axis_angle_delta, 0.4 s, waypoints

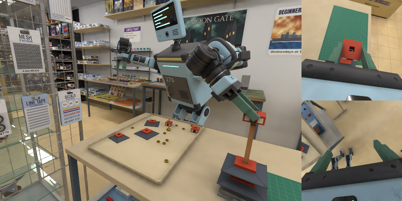R 438 -278 314, 17 0 -98, 0 -100 -1, 110. L 520 715 258, -24 72 -65, 95 31 0, 47. Base. Camera 976 865 386, -58 -78 -25, -81 59 3

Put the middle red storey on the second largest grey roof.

right position: 0.0 0.0 0.0
left position: -0.1 0.2 -6.9; rotation: 0.28 0.05 0.96 0.5; gripper: 3.7
base: 0.0 0.0 0.0
